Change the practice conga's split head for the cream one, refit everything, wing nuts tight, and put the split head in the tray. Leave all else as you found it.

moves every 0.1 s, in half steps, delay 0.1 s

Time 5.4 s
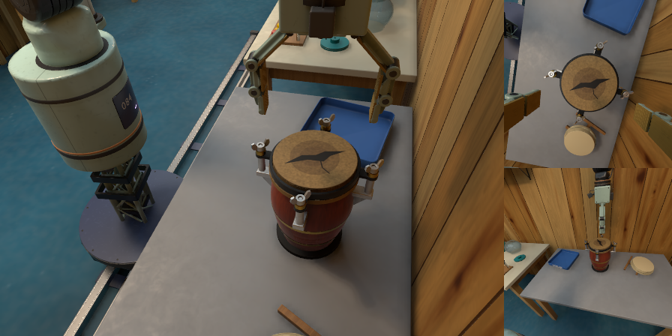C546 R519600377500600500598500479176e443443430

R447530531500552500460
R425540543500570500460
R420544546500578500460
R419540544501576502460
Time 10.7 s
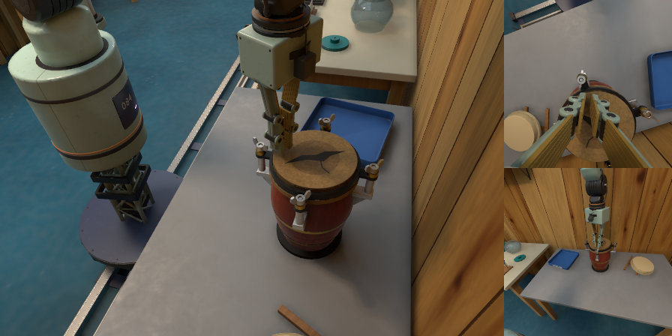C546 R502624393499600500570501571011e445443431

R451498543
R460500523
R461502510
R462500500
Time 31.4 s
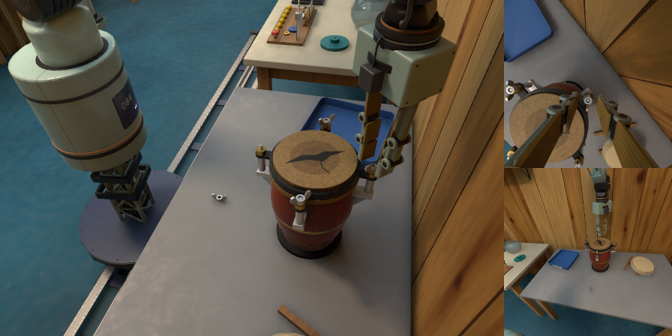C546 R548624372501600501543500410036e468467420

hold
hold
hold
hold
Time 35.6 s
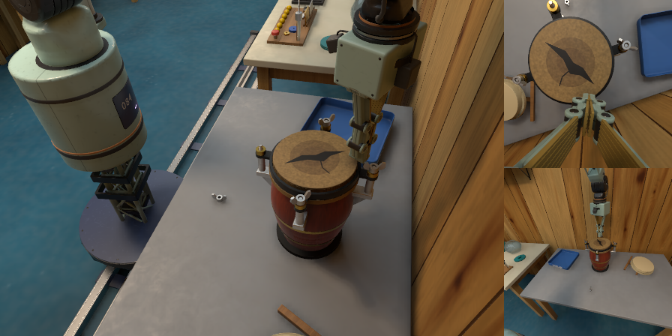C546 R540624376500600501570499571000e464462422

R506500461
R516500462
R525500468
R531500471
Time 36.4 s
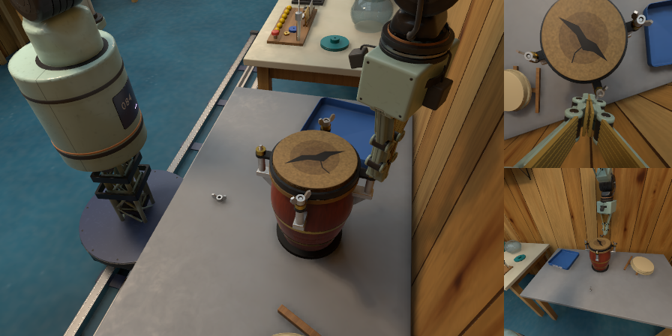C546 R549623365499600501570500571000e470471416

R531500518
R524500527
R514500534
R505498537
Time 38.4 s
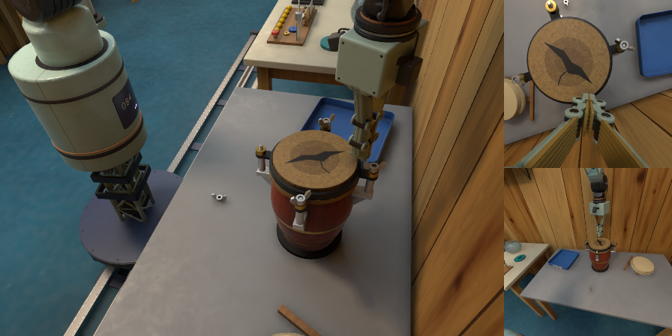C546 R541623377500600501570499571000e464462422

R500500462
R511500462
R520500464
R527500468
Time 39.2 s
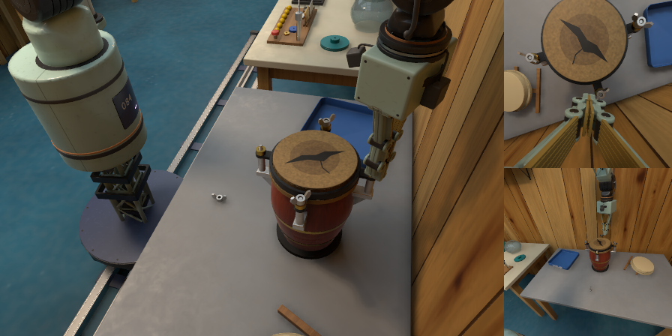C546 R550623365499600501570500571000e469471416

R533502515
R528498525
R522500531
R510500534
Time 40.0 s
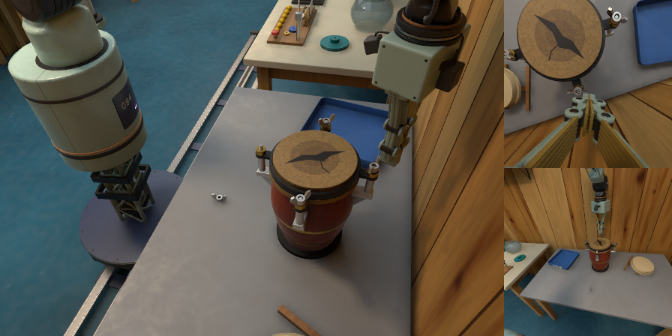C546 R554623376500600500570500571000e471468424

R466502524
R464500514
R461498506
R464500495
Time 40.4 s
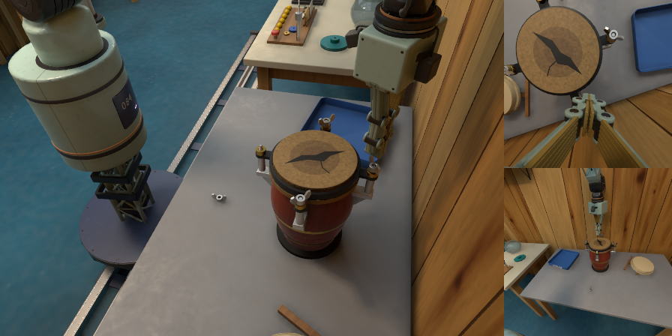C546 R547623380500600500570500571000e467463425

R467498485
R472500475
R481500470
R492500465
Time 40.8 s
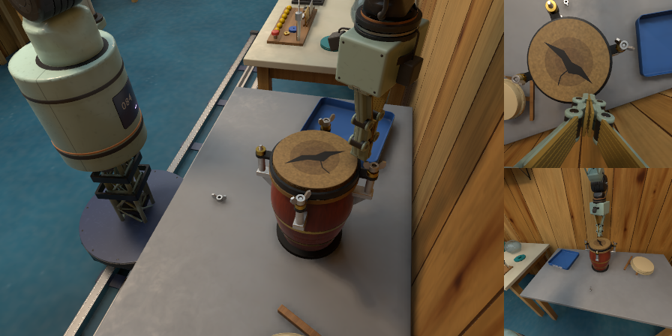C546 R541623376500600501570499571000e464462422

R500500462
R510500460
R520500464
R530500469
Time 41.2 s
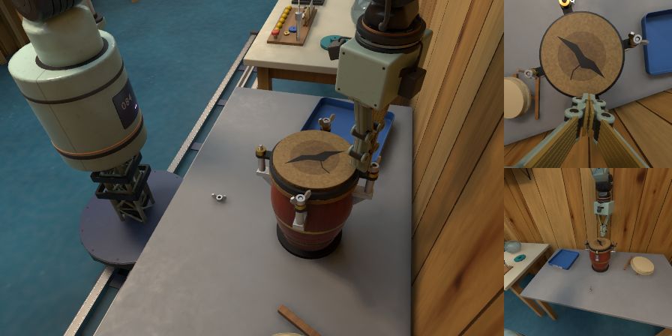C546 R542623368500600501570499571000e465465418

R533502477
R536502486
R539502494
R538502504
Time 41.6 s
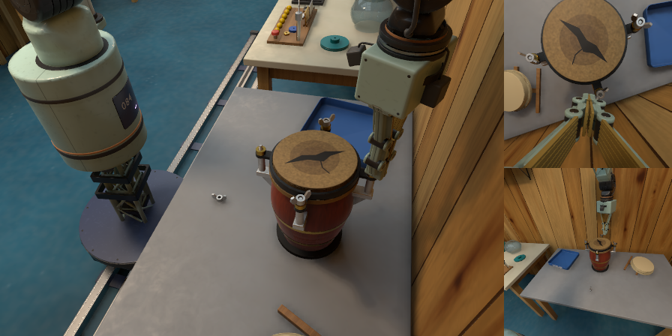C546 R550623365499600501570500571000e469470416

R533500515
R527500523
R520500532
R511500536
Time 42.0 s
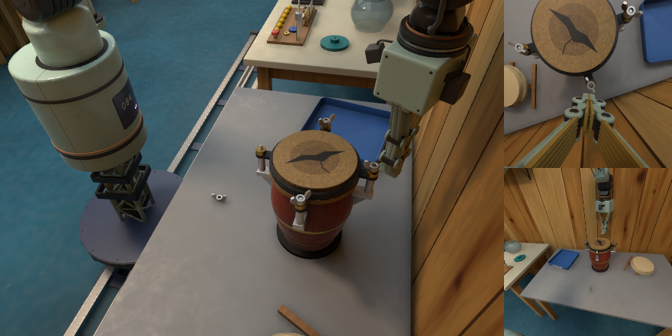C546 R555623368499600501570500571000e472472419

R500498538
R489498538
R481498533
R484500520
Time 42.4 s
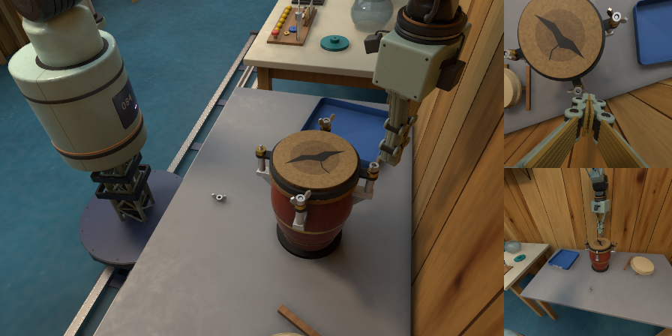C546 R554623375500600500570500571000e471468423

hold
hold
R500500500
R497500502
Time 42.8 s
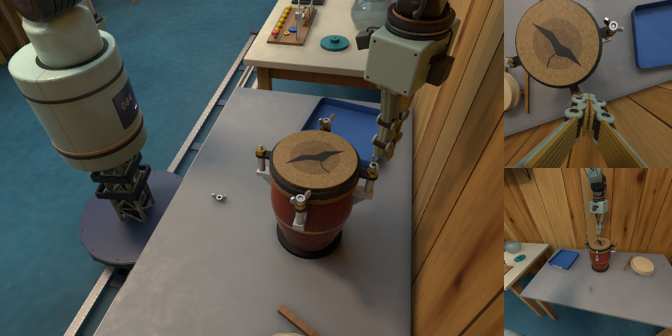C546 R553623377500600500570500571000e471468424

R486500509
R475498516
R465498515
R462500507
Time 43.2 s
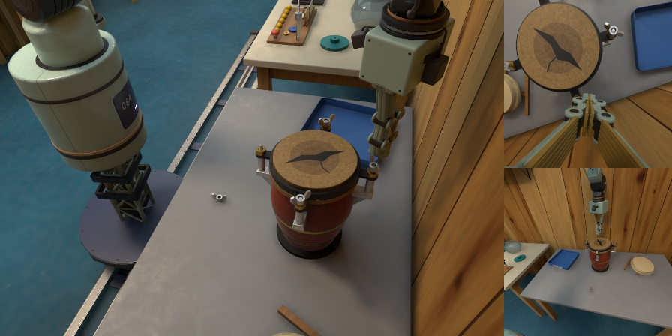C546 R548623380500600500570500571000e468464425

R462500496
R465500486
R472500478
R481500470
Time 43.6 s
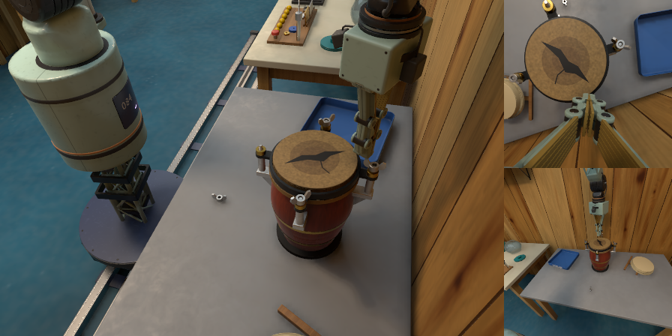C546 R542622378500600500570500571000e464461424

R492502465
R501502461
R511500462
R519498467
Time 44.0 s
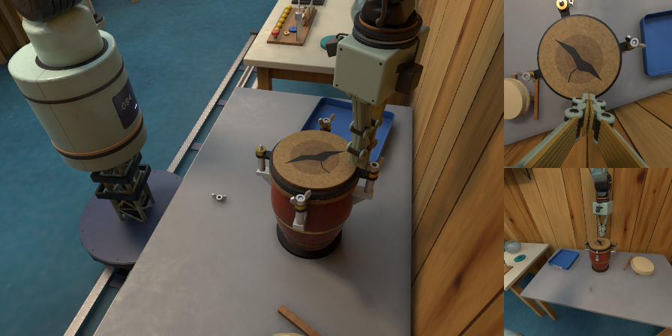C546 R541623371500600501570499571000e464464419

R516484480
R507476493497506499500
R507476507497530499500
R511486514499556498540
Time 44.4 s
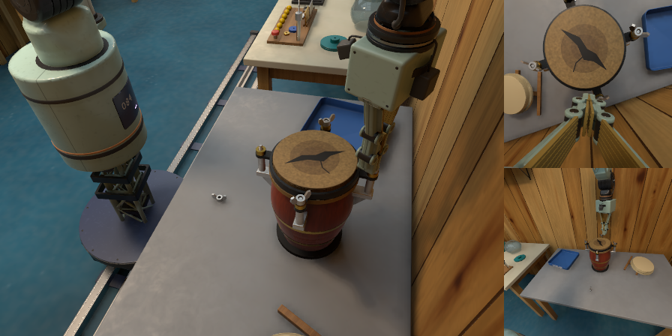C546 R543618368500600500576500565000e464464419

R517496515500568500500
R515494516500572500500
R515494516500572500500
R514496515500568500500
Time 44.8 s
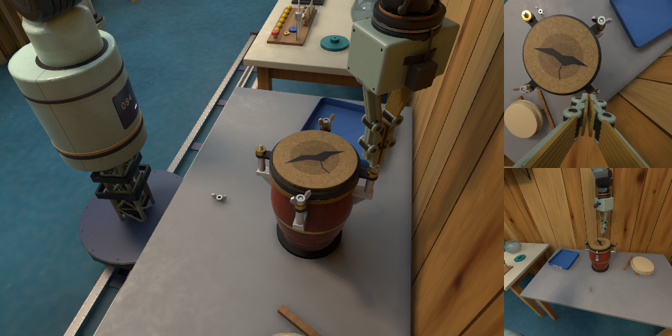C546 R547618371500600500598500520020e466464421

R508496509500542500500
R504500502500516500500
R500500500
hold
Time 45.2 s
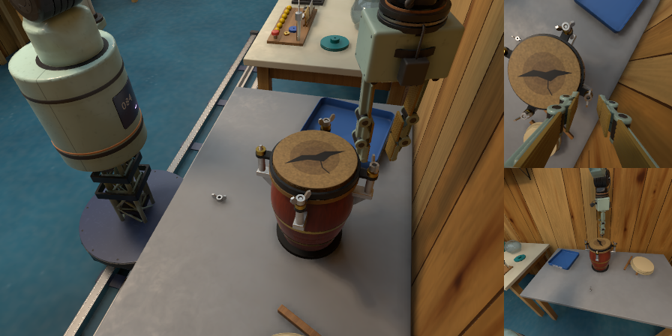C546 R548617372500600500600500501040e466464422

R500502500500500500500
R500514500500506500500
R503526501500510500500
R503530501500508500500
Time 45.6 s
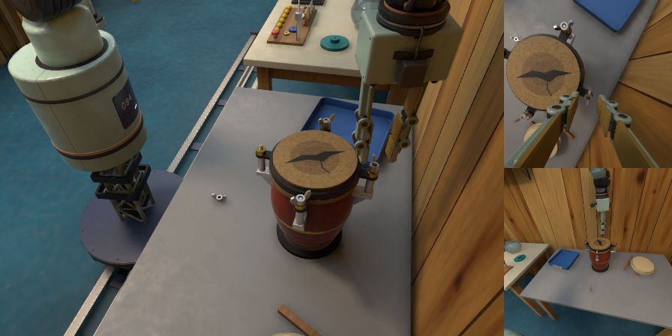C546 R548620372500600500600500497040e467465422

R500522500
hold
R500504500
hold
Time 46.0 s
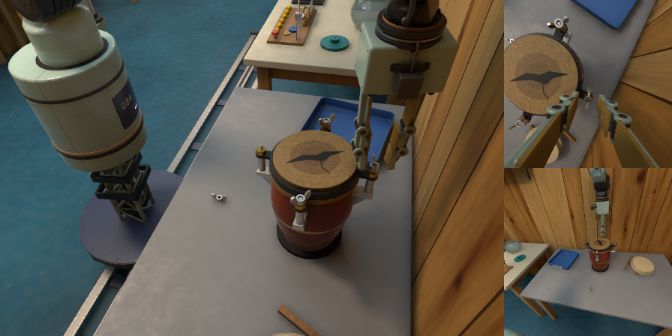C546 R548623372500600500600500496040e468466421

R500500500500500500460
hold
hold
hold
hold
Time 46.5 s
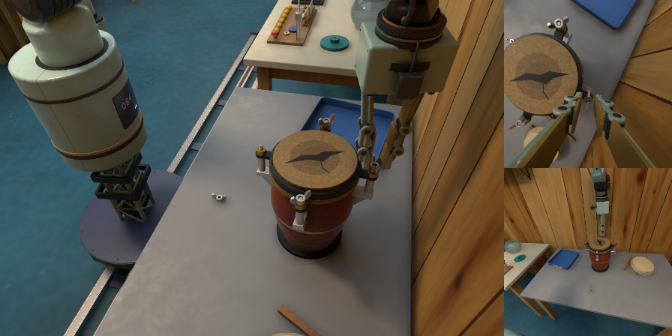C546 R548623372500600500600500496004e468466421

hold
hold
hold
R500500500500466500500
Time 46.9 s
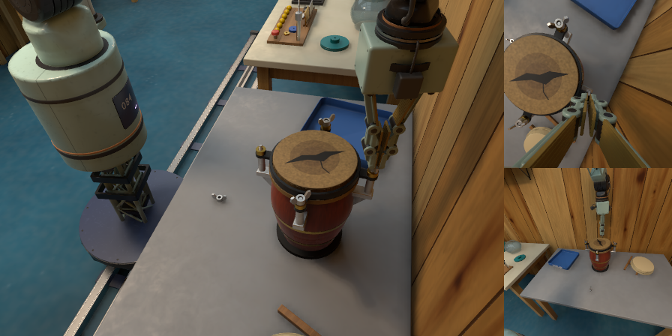C546 R548623372500600500600500496003e468466421

R500500500502432499500
R500498500502416499500
R500498500500416500500
R500498500500414500500
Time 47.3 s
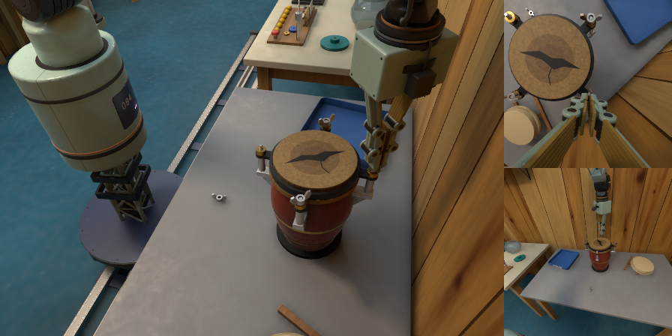C546 R548623372500600500584500554003e468466421

R500498500500414500500
R500496500500414500500
R500496500500414500500
R500496500500414500500
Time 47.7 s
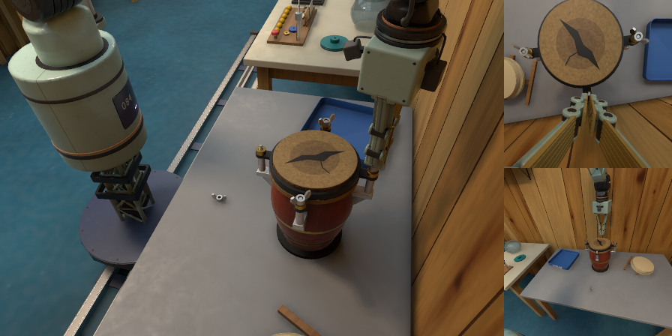C546 R548623372500600500543500590003e468466421

R500496500500416500500
R500494500500416500500
R500494500500414500500
R500494500500414500500
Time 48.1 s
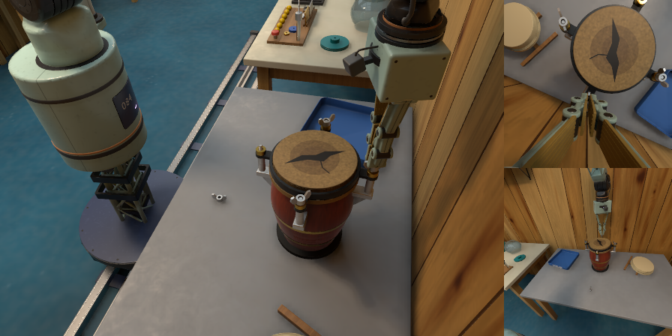C546 R548623372500600501484499599003e468466421

R501494502499414498500
R500492500499420498500
R500492500500450500500
R500496500500482500500
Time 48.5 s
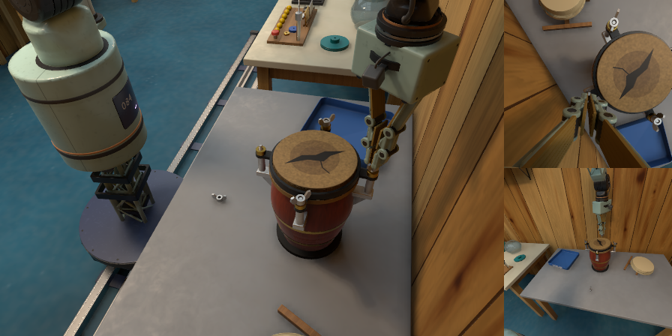C546 R548621372500600500435500576003e468466421

hold
hold
hold
hold
R500478500
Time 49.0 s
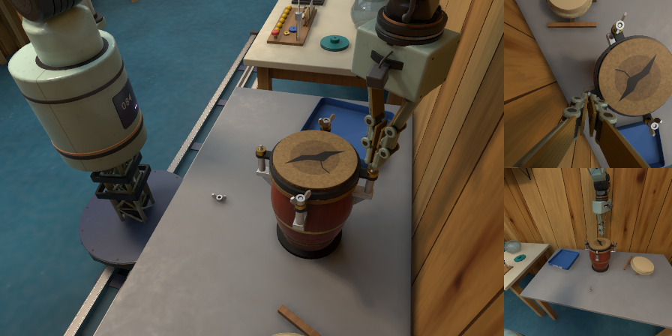C546 R548622372500600500435500576003e468466421

R495456503
R476442518501504502500
R453450534501512502500
R423468554501518502500
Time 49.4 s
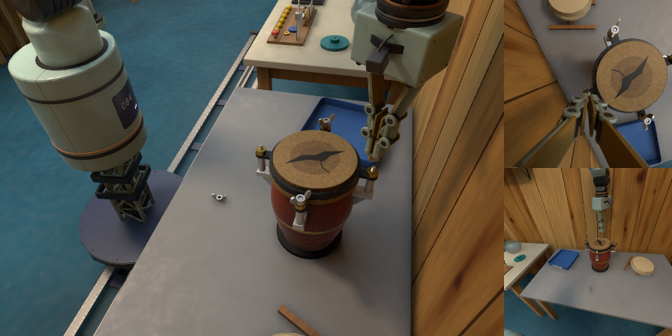C546 R543612376500600500438500579003e462458425

R400486570501520502500
R390498577501520502500
R389498580502520503500
R389500580503520505500
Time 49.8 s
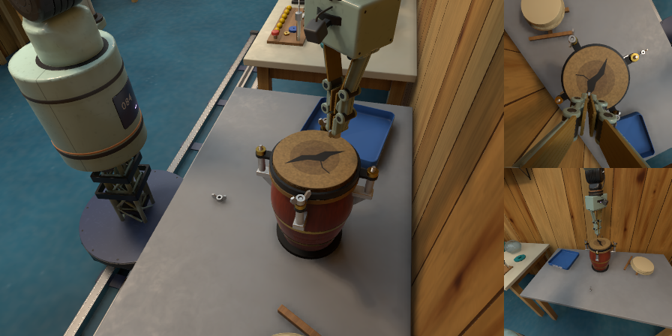C546 R525611388502600498449502586003e447444435

R388500581504522507500
R387500579503522505500
R390502577505520504500
R392516576505520504500
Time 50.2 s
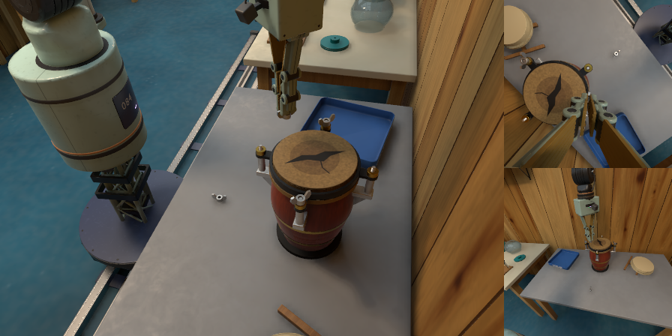C546 R502611405502600498463502593003e434433444

R395532574503522505500
R410562564503522505500
R426592552503520505500
R452618533505520504500
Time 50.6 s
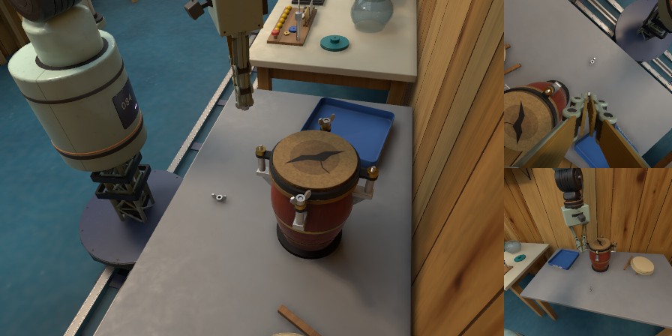C546 R481619419502600499477502597003e433432446

R469628522504520502500
R482626513501520502500
R486622511500520500500
R486616509499514498500
